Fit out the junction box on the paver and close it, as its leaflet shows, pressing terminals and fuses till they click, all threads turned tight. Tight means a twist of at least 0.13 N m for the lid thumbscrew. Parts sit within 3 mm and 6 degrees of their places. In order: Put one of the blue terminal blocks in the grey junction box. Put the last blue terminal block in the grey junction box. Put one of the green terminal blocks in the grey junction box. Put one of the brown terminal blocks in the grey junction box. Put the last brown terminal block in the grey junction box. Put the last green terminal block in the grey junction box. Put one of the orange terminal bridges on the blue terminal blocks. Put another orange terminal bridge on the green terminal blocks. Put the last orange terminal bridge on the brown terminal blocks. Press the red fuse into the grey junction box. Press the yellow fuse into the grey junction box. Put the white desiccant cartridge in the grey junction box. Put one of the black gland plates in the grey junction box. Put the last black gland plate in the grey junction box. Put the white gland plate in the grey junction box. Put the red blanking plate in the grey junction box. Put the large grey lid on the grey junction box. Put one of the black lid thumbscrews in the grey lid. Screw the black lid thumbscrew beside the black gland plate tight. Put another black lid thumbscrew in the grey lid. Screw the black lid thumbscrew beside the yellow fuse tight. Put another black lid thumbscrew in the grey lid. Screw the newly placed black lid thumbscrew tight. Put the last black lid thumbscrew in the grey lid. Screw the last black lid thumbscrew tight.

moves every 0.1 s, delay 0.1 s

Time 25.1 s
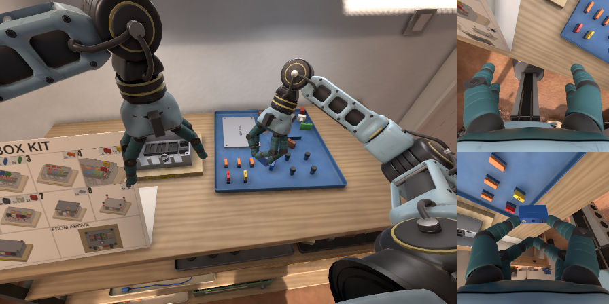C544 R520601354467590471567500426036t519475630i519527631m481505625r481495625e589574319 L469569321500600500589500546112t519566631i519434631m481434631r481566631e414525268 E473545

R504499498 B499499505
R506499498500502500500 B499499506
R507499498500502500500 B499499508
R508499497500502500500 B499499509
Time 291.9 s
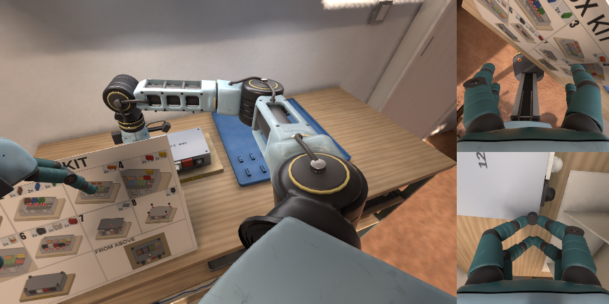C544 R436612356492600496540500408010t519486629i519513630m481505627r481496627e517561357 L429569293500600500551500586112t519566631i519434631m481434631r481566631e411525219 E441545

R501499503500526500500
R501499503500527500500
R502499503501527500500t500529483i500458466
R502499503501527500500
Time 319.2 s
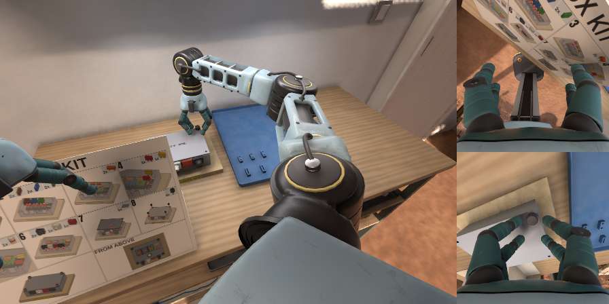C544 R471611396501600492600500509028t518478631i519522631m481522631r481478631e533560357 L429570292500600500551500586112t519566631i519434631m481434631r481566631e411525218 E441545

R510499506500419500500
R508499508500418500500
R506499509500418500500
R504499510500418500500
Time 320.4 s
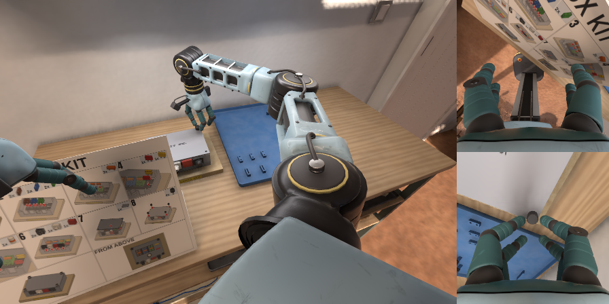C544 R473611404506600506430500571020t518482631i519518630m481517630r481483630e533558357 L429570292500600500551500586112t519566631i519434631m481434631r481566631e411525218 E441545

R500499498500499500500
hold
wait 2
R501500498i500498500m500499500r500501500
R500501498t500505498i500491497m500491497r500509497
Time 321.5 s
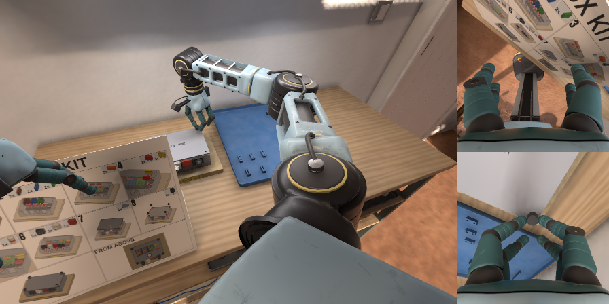C544 R473611404506600506428500569016t518484631i519516631m481514631r481486631e533559357 L429570292500600500551500586112t519566631i519434631m481434631r481566631e411525218 E441545

Rt500511495i500481492m500483492r500516492
Rt500521488i500465480m500469480r500530481
R500500499500503500500t500522486i500463477m500468477r500531478
R502499497500517500500t500519490i500468482m500478485r500522486
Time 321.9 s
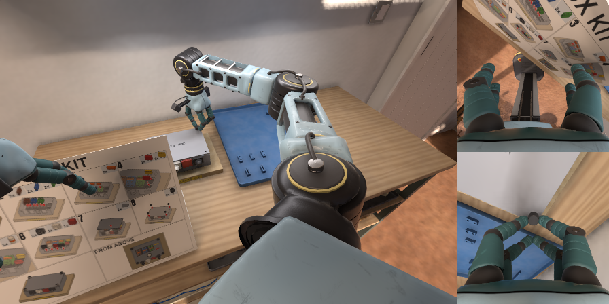C544 R473612404506600506428500569011t518487630i519514630m481505628r481495627e533559357 L428570292500600500551500586112t519566631i519434631m481434631r481566631e411525218 E441545

R504498494500534500500t500521490i500467481m500477485r500523485
R505498491500554500500t501523488i500465478m500474482r500526482
R504499488500568500500t501524487i500464477m500473481r500527481
R503499487500576500500
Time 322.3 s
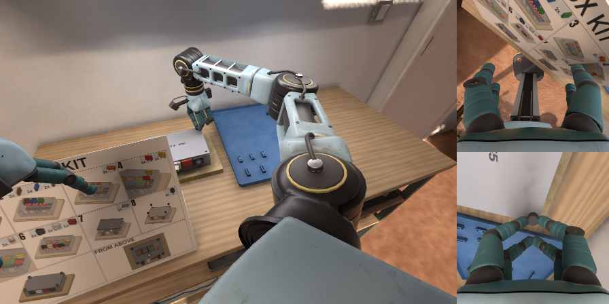C544 R474612402507600503457500590011t518487630i519514630m481505627r481495627e534559357 L429570292500600500551500586112t519566631i519434631m481434631r481566631e411525218 E441545

R500499486500580500500t500523488i500464478r500527482
R497498486500581500500
R495498487500582500500
R493499488500582500500i500465478m500474482r500526482
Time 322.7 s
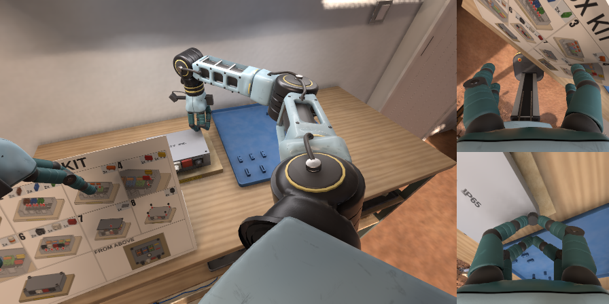C544 R474612399508600498528500596011t519487630i519514630m481505627r481495627e533559357 L428569292500600500551500586112t519566631i519434631m481434631r481566631e411525218 E441545

R491499490500582500500e499499500
R490499493500582500500t500522489i500466479m500475483r500525483
R489498495500582500500
R489499498500582500500
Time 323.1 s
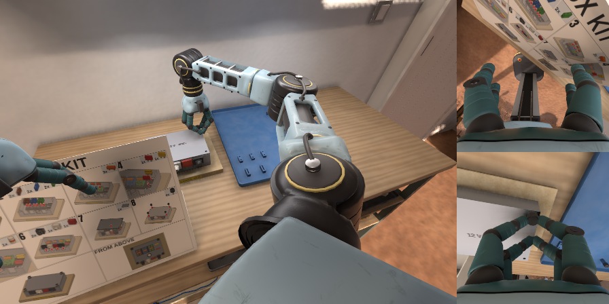C544 R471612396503600492595500530011t518486630i519514630m481505628r481495628e533559357 L429569292500600500551500586112t519566631i519434631m481434631r481566631e411525218 E441545

R489499500500582501500
R489499503500582501500t500521490i500467480m500476484r500524484
R491498505500582501500
R492498507500582500500
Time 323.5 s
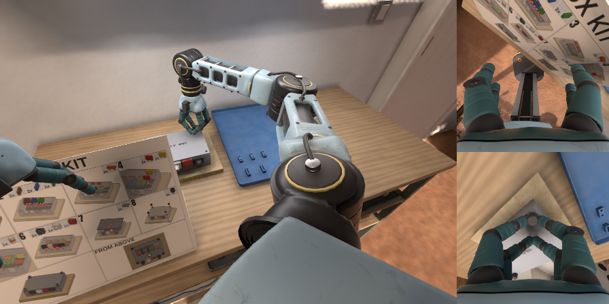C544 R468612396496600493590500456011t518486630i519513630m481505628r481495628e534560357 L429569292500600500551500586112t519566631i519434631m481434631r481566631e411525218 E441545

R494499509500582500500
R497499510500582500500i500468481r500523485
R499499511500582500500t500521490m500477485
R502499511500582500500
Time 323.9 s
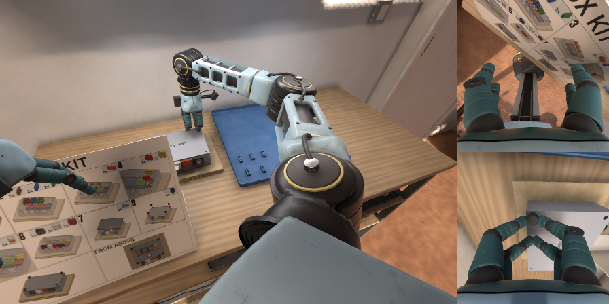C544 R465612400492600499514500401011t518486630i519513630m481505628r481495628e533560357 L429569292500600500551500586112t519566631i519434631m481434631r481566631e411525218 E441545

R505499510500582500500e499498500
R508498509501582500500
R510498507501582500500
R511498505501582500500
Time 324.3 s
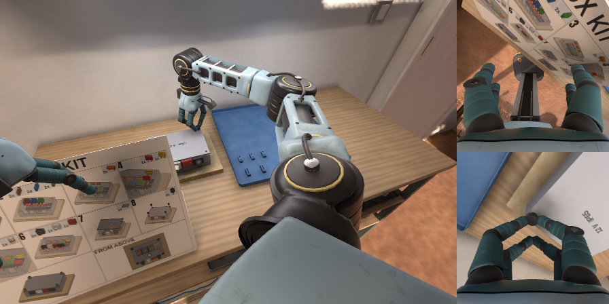C544 R466612403493600504442500418011t518486630i519513630m481505628r481495628e533560357 L429569292500600500551500586112t519566631i519434631m481434631r481566631e411525218 E441545

R512498503500580500500
R512499501500572500500
R510499499500560500500t501516493i500475487m500482490r500517490
R507498498500541500500t500505498i500491497m500494497r500506497
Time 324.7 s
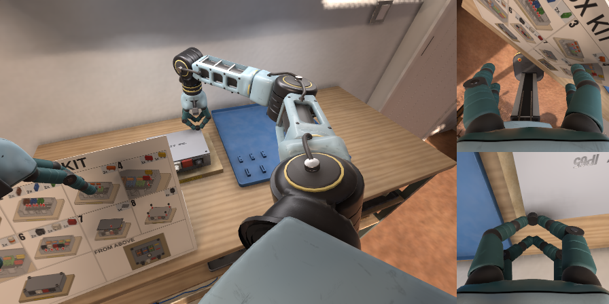C544 R470612405500600508400500497011t518486630i519514630m481505628r481495628e533560357 L429570292500600500551500586112t519566631i519434631m481434631r481566631e411525218 E441545

Rt500499500i500501500m500501500r500499500
Rt500497500i500503500m500503500r500497500
R501499498t500496500i500503500m500504500r500496500
hold
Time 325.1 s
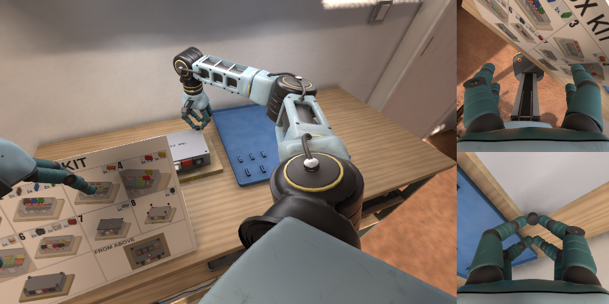C544 R471612405502600508403500524016t518484630i519516631m481507628r481493628e533560357 L429570292500600500551500586112t519566631i519434631m481434631r481566631e411525218 E441545

Rt500499500
Rm500505501r500495501
R500499499500497500500t500497500i500504500m500510502r500490502
R498499499500484500500i500505500m500511502r500490502
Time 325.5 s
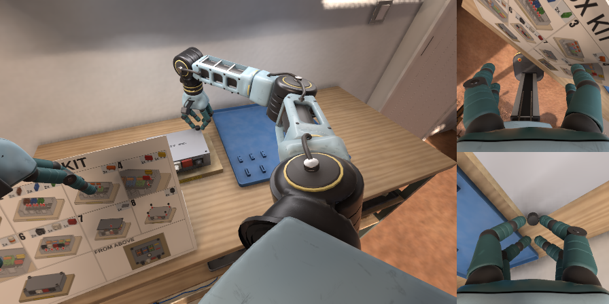C544 R471612405502600508403500524019t518482630i519518631m481511629r481489628e533560357 L429570292500600500551500586112t519566631i519434631m481434631r481566631e411525218 E441545

R495499499500467500500t500496501i500505500m500509502r500491502
R492499498501449500500i500503500
R491498496501435500500m500503501
R490498494501427500500r500498501
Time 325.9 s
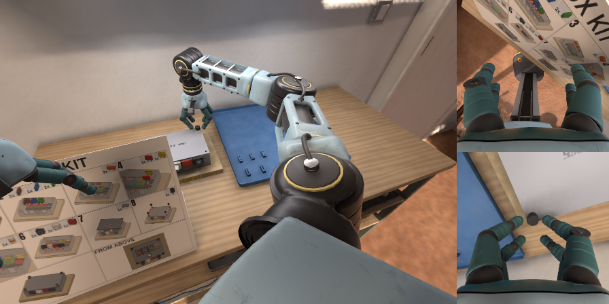C544 R469612405499600508401500490028t518478631i519522631m481521631r481479630e533560357 L429570292500600500551500586112t519566631i519434631m481434631r481566631e411525218 E441545

R491498493500424500500
R492499491500423500500m500501500
R493499490500422500500e497497501
R495499488500422500500
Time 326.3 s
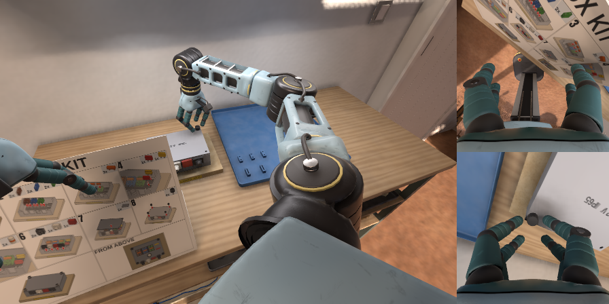C544 R466611403494600505438500422029t518478631i519523631m481522631r481478631e533560357 L429570292500600500551500586112t519566631i519434631m481434631r481566631e411525218 E441545

R498499487500422500500
R500499487500422501500
R503499487500422501500
R505499488500422500500
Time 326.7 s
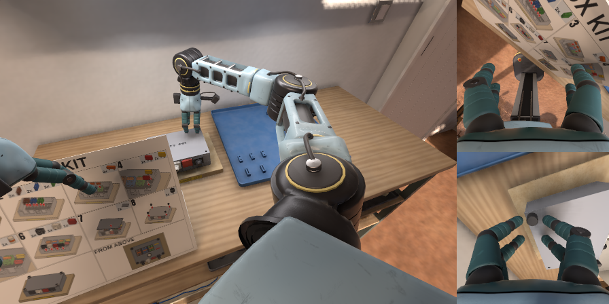C544 R465611400492600498516500401029t518478631i519523631m481522631r481477631e533559357 L429569292500600500551500586112t519566631i519434631m481434631r481566631e411525218 E441545

R507499488500421500500
R509499490500421500500
R510499492500421500500
R511499494500422500500
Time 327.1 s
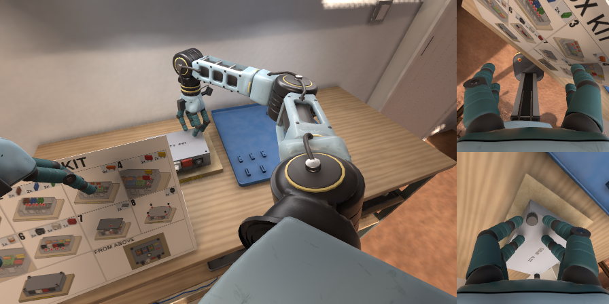C544 R468611397496600493584500445029t518478631i519523631m481522631r481477631e533559357 L429569292500600500551500586112t519566631i519434631m481434631r481566631e411525218 E441545

R512499496500424500500t501501500i500499500m500499500r500501500
R511499498500431500500t501505498i500493498m500493498r500508498
R509499500500442500500t500501500i500499500m500499500r500501500
R506499500500461500500t500506499i500492498m500492498r500509498
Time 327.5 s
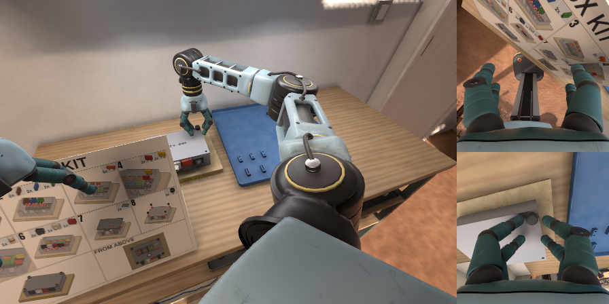C544 R471611396502600492598500521024t519480630i519520630m481520630r481480631e534560357 L429569292500600500551500586112t519566631i519434631m481434631r481566631e411525218 E441545

Rt500499501i500501501m500502501r500498501
R502498499500491500500
Rr500496501
hold
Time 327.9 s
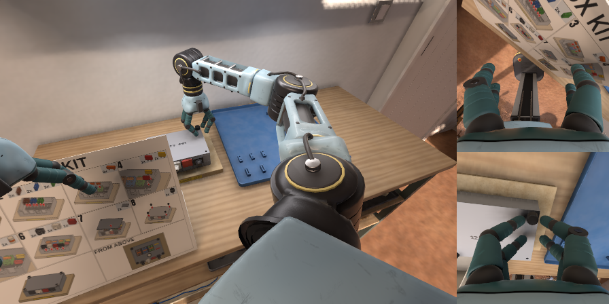C544 R472611396504600492589500545022t519480631i519519631m481520631r481481631e534560357 L429569292500600500551500586112t519566631i519434631m481434631r481566631e411525218 E441545

hold
Ri500501500
hold
Rt500501500i500499500m500499500r500501500
Rt500504499i500494498m500494498r500507498
R501500498t500505500i500495500m500495500r500505500
Rt500505500r500505500
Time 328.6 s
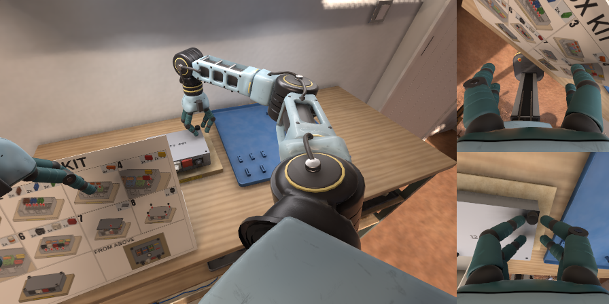C544 R472611396504600493589500545020t519482631i519518630m481518630r481482631e534559357 L429569292500600500551500586112t519566631i519434631m481434631r481566631e411525218 E441545

Rt500504501i500497501m500497501r500503501
Rt500499500i500496500m500496500r500504500
Rt500508497i500489496m500490496r500510496
Rt500519490i500473485m500474485r500526485
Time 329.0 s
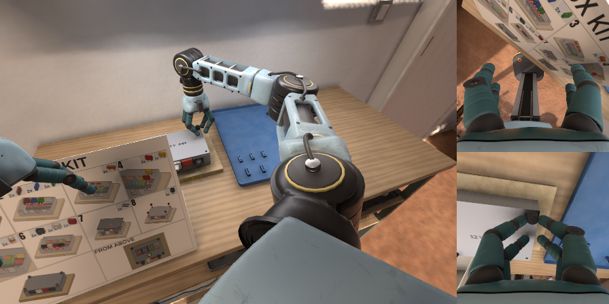C544 R472611396504600493589500545014t519484631i519515631m481513630r481488631e534559357 L429569292500600500551500586112t519566631i519434631m481434631r481566631e411525219 E441545

R500500499500502500500t500529483i500462473m500464474r500536473
R498499498500513500500t500531481i500459468m500466473r500534472
R496499498500528500500t500531481i500458468
R494498498500544500500i500458467
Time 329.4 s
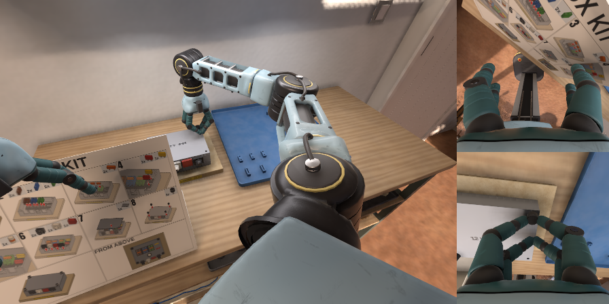C544 R472612396503600492593500536010t519487630i519513630m481505627r481496627e534560357 L429569292500600500551500586112t519566631i519434631m481434631r481566631e411525219 E441545

R492498498500555500500
R491499500500562500500
R491499501501565500500e499499500
R491499503501566500500e499497500
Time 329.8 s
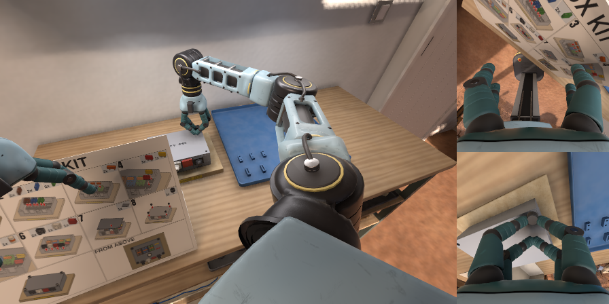C544 R469612396499600491599499486010t519487630i519513630m481505627r481496627e533560357 L429569293500600500551500586112t519566631i519434631m481434631r481566631e411525219 E441545

R492499505501567500500
R494498506500567501500
R495499507500566501500
R497499507500559501500
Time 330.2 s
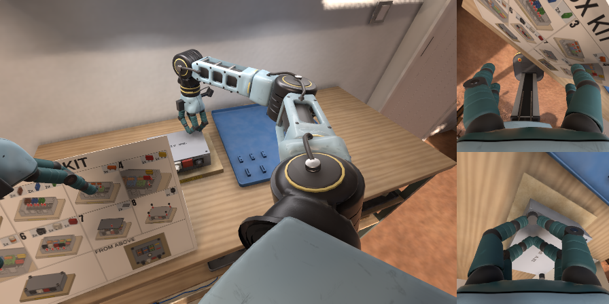C544 R467612397494600494567500426010t518486630i519513630m481505627r481496627e534560357 L429570293500600500551500586112t519566631i519434631m481434631r481566631e411525219 E441545

R498499506500551500500
R500499505500541500500
R501499504500535500500
R501499503501531500500
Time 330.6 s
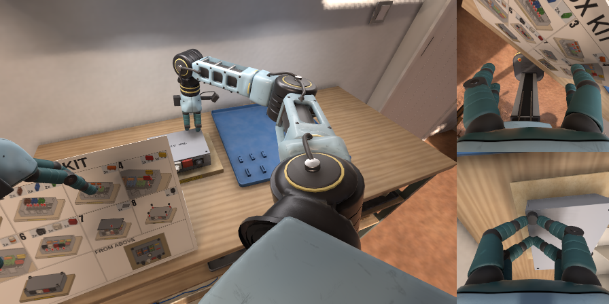C544 R465612399492600498520499402010t518486630i519513630m481505627r481496627e534560357 L429570292500600500551500586112t519566631i519434631m481434631r481566631e411525218 E441545

R502498503501529500500
R502498503501528500500
R503499502500527500500
R503499502500527500500
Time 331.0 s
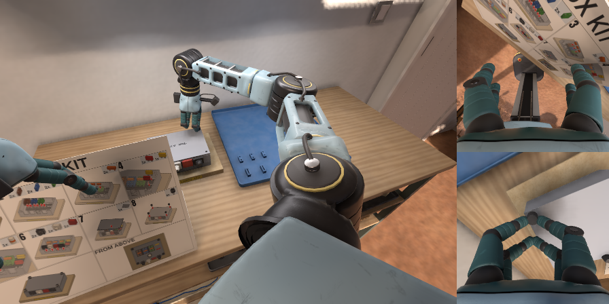C544 R465612401491600501487500401010t518486630i519513630m481505627r481496627e534560357 L429570292500600500551500586112t519566631i519434631m481434631r481566631e411525218 E441545

R503499502500527500500
R503499502500528500500
R504499502500527500500
R503499501500522499500
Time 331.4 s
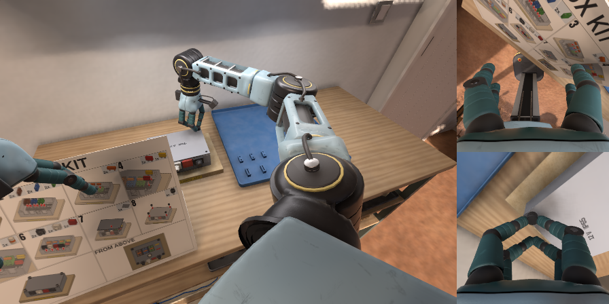C544 R466612402492600503460499409010t518486630i519513630m481505627r481496627e534560357 L429570292500600500551500586112t519566631i519434631m481434631r481566631e411525218 E441545

R503499500500517499500
R503498499500513499500
R503498499500511500500
R503498499501510500500
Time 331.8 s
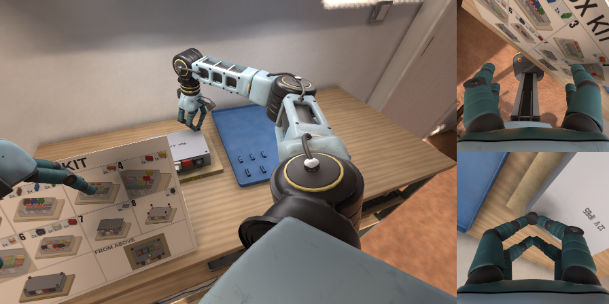C544 R466612403493600504446500416010t518487630i519513630m481505627r481496627e533560357 L429570292500600500551500586112t519566631i519434631m481434631r481566631e411525218 E441545

R503498499501510500500
R503498499501510500500
R503498499500510500500
R503498499500510500500
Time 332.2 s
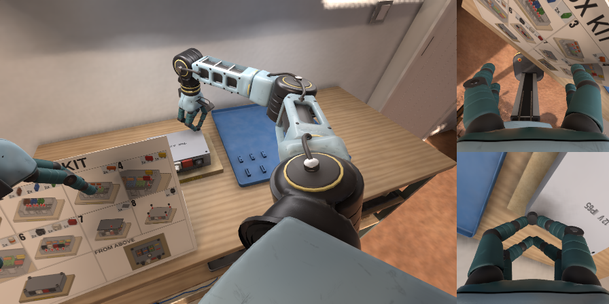C544 R466612403493600505438500422010t518487630i519513630m481505627r481496627e534560357 L429570292500600500551500586112t519566631i519434631m481434631r481566631e411525218 E441545

R503499499500510500500i499458466
R503498499500510500500
R503498499500511500500i499458466
R503498499500515500500t502530482i499458466
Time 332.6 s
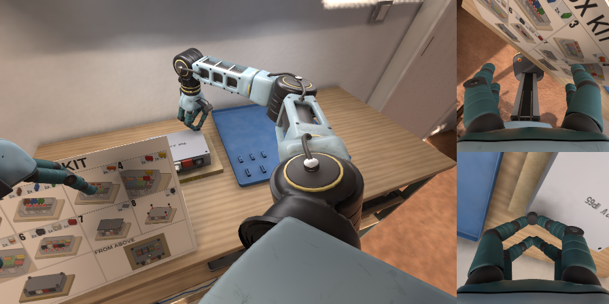C544 R467612404494600505431499428010t517487630i519513630m481505627r481496627e534560357 L429570292500600500551500586112t519566631i519434631m481434631r481566631e411525218 E441545

R504498499500519499500i499458466
R504498499500519499500i498458466
R503498499500516500500i498458466
R503498498500513500500i498458466
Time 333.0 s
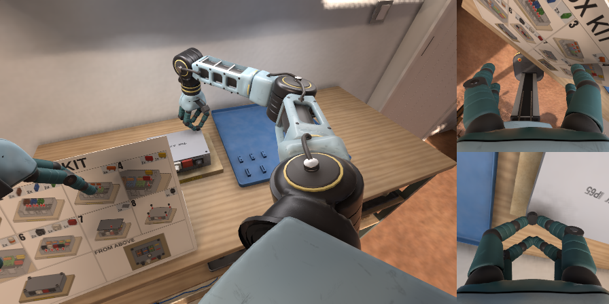C544 R467612404495600506420500440010t518486630i519513630m481505627r481496627e533560356 L429570292500600500551500586112t519566631i519434631m481434631r481566631e411525218 E441545

R501498498500498500500i498458466
Ri498458466
R500498497i498458466
Ri498458466
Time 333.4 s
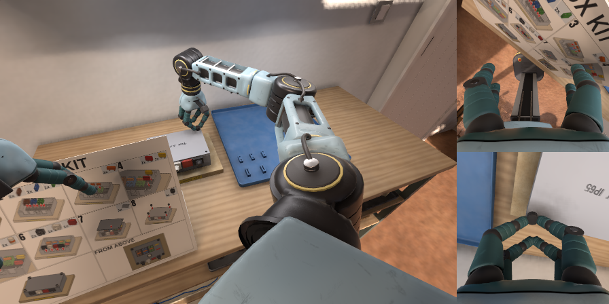C544 R467612404495600506420500440010t518487630i519513630m481505627r481496627e533560357 L429570292500600500551500586112t519566631i519434631m481434631r481566631e411525218 E441545

Rt501530482i498458466
Rt501523488i498466477m500474482r500526481
Rt500508497i499487494m500490495r500510495
Rt500499500i500501500m500501500r500499500
Rt500497500i500503500m500503500r500497500
Rt500496500i500504500m500504500r500496500
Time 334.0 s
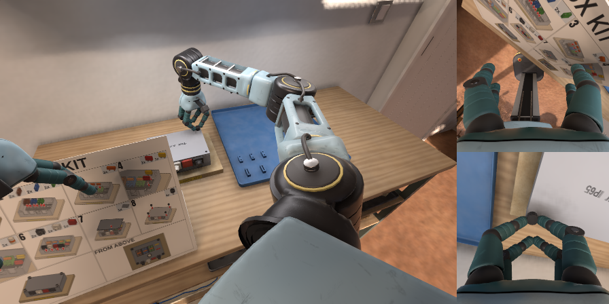C544 R467612404495600506420500439014t518485630i519514630m481507627r481494627e533560357 L429570292500600500551500586112t519566631i519434631m481434631r481566631e411525218 E441545

Ri500503500m500503500r500497500
Rt500498500
Ri500502500m500506501r500494501
R501498499t501497501i500504501m500509503r500490503
R503490498m500510503r500489503
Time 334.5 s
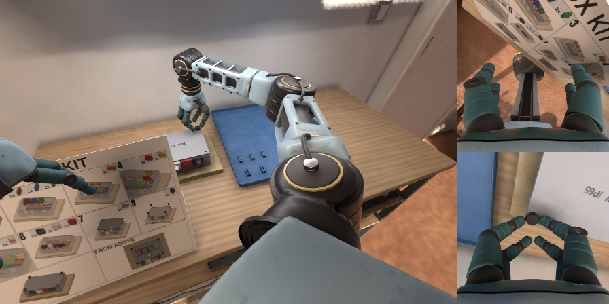C544 R467612404495600506420500440020t518481630i519518630m481511627r481490628e533560357 L429570292500600500551500586112t519566631i519434631m481434631r481566631e411525218 E441545

R507481497500497500500t500497501i500504501m500508503r500491503
R520477495500487499500t500498500m500506501
R534478492500475498500m500503501r500497501
R548485489500464497500i500501500
